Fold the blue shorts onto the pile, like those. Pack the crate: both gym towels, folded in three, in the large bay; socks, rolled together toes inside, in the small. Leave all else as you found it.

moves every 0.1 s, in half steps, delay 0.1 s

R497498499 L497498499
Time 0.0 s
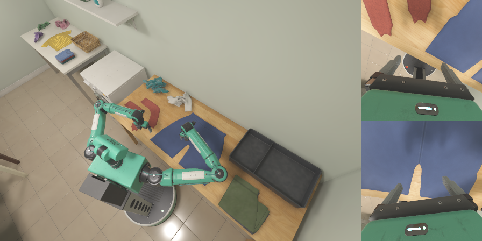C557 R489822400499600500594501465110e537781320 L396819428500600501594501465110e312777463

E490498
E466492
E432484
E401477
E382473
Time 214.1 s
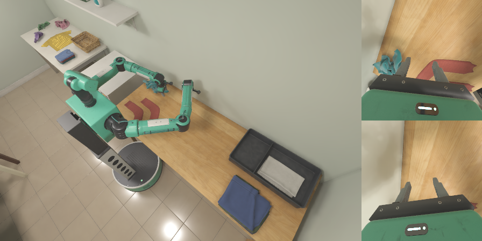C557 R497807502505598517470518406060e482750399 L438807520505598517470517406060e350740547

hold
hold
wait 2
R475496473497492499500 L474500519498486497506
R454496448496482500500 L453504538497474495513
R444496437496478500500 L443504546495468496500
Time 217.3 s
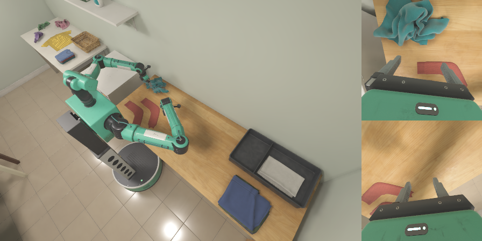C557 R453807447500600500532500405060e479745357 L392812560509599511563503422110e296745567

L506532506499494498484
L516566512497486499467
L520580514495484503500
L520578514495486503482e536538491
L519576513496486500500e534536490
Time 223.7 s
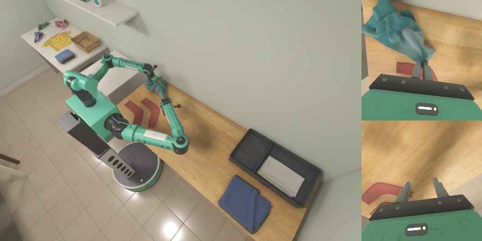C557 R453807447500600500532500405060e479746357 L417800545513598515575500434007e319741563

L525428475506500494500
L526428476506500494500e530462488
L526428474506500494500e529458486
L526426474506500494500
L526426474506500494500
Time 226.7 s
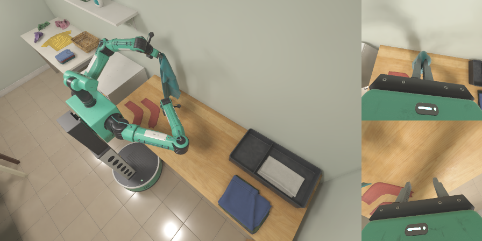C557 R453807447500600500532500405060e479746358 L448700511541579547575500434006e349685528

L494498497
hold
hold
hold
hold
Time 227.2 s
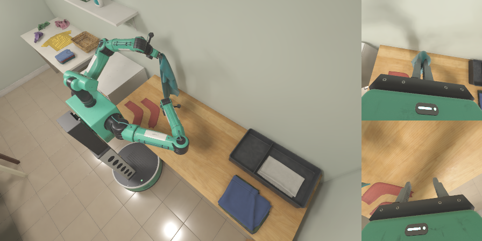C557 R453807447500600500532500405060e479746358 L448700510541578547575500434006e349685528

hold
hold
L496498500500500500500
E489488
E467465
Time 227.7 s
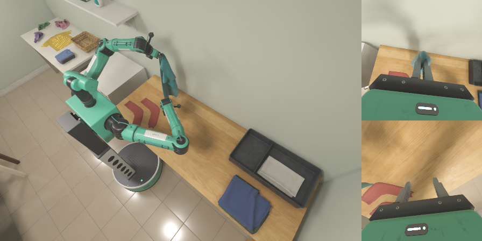C557 R453807447500600500532500405060e479746358 L448700510541579547575500434006e349685528

E444441
E435431
E447444
hold
hold
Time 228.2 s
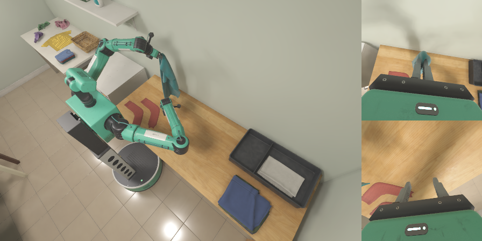C557 R453807447500600500532500405060e479746358 L448700510541579547575500434006e349685528

hold
hold
hold
hold
hold
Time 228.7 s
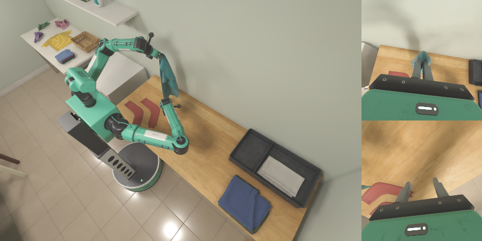C557 R453807447500600500532500405060e479746358 L448700510541579547575500434006e349685528

hold
hold
hold
hold
hold
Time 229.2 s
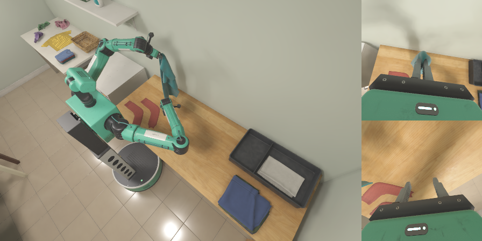C557 R453807447500600500532500405060e479746358 L448700510541579547575500434006e349685528

hold
hold
hold
hold
hold
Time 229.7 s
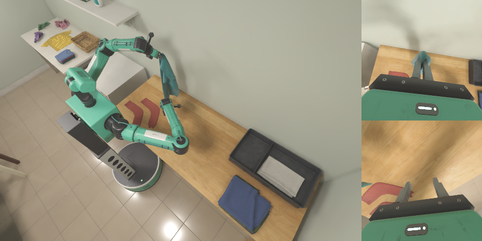C557 R453807447500600500532500405060e479746358 L448700510541579547575500434006e349685528

hold
hold
hold
hold
hold
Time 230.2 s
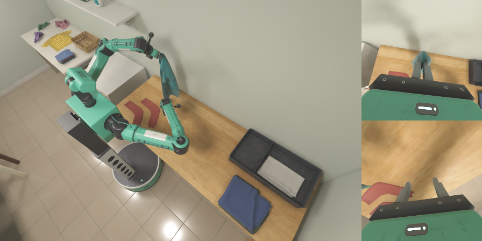C557 R453807447500600500532500405060e479746358 L448700510541579547575500434006e349685528

hold
hold
hold
hold
hold
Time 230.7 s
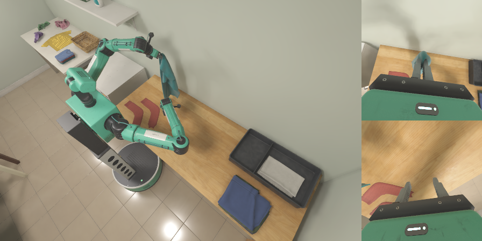C557 R453807447500600500532500405060e479746358 L448700510541579547575500434006e349685528

hold
hold
hold
hold
hold
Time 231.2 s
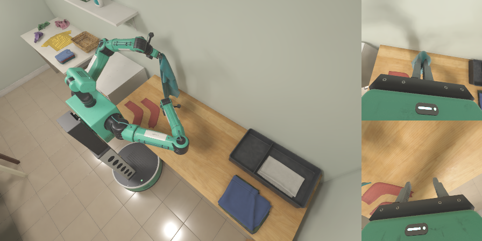C557 R453807447500600500532500405060e479746358 L448700510541579547575500434006e349685528

hold
hold
hold
hold
hold
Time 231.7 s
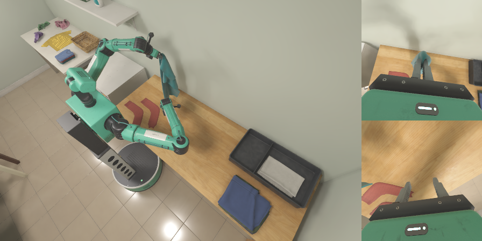C557 R453807447500600500532500405060e479746358 L448700510541579547575500434006e349685528

hold
hold
hold
hold
hold
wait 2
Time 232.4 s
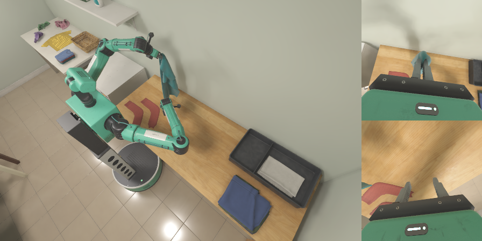C557 R453807447500600500532500405060e479746358 L448700510541579547575500434006e349685528

hold
hold
hold
hold
hold
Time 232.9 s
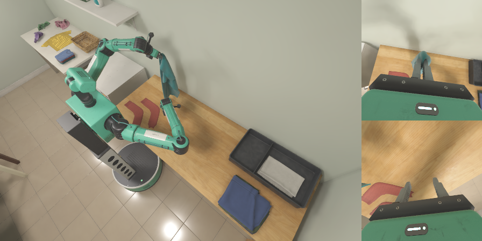C557 R453807447500600500532500405060e479746358 L448700510541579547575500434006e349685528

hold
hold
hold
hold
hold
B499498500
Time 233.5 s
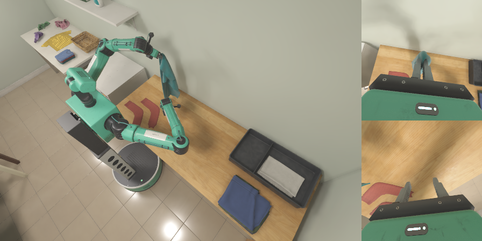C557 R453807447500600500532500405060e479746358 L448700510541579547575500434006e349685528

B498492500
L497496497 B496484500
B494476500
B492468500
B490461499
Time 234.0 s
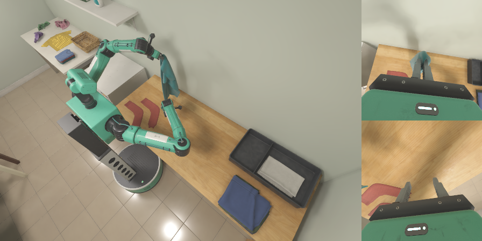C557 R456807442500600500532500405060e483746352 L451700506541579546575500434007e353685523

B488456499
B486450499
B485445500
B485441500
B484438499
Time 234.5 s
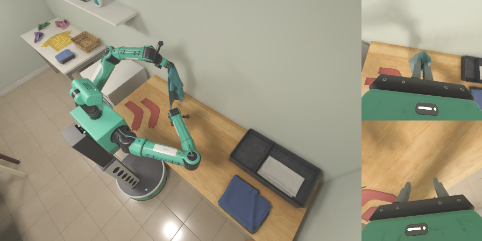C557 R471807419500600500532500405060e497746330 L466700483541579546575500434007e368685501

B483436498
B483435499
B483435499
B483436499
B483437499
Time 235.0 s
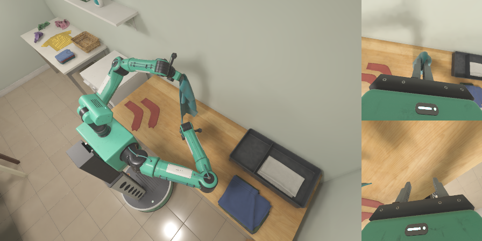C557 R491807388500600500532500405060e517746299 L488700452541579546575500434006e388685471

B484440499
B486444499
B487449500
B488455500
B489461499
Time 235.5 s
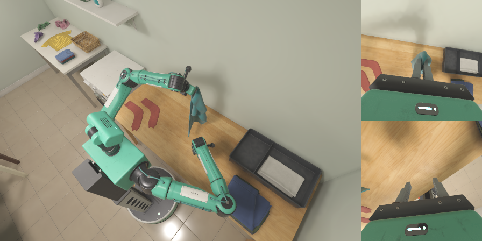C557 R510807361500600500532500405060e536746272 L506700424541579546575501433006e407685443

B492469499
B494476500
B496483500
B497491500
hold
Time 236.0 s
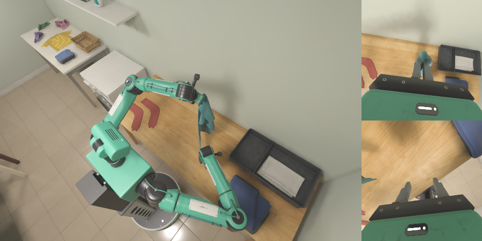C557 R519807347500600500531500405060e545746258 L515700410541579546575500433006e416685430

hold
hold
hold
hold
hold
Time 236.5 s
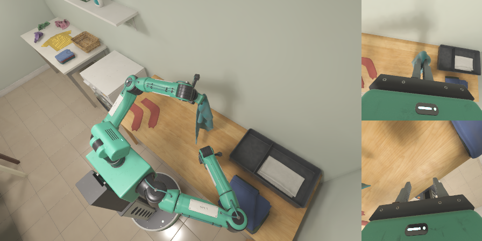C557 R519807347500600500531500405060e545746257 L515700410541579546575500433006e416685429

hold
hold
hold
hold
L497498497
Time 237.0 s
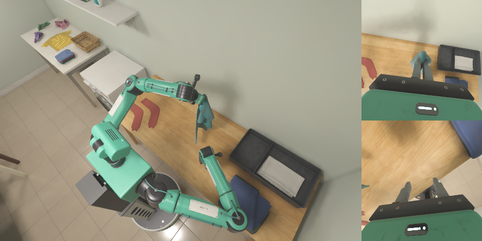C557 R519807346500600500531500405060e545746257 L515700410541579546575500433006e416685429

hold
E504511
E512531
E519550
E520552
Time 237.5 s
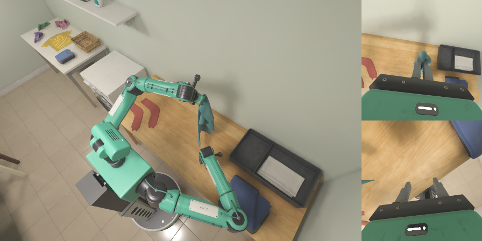C557 R519807346500600500531500405060e545746257 L516700410541579546575500433006e416685429

hold
hold
hold
hold
hold
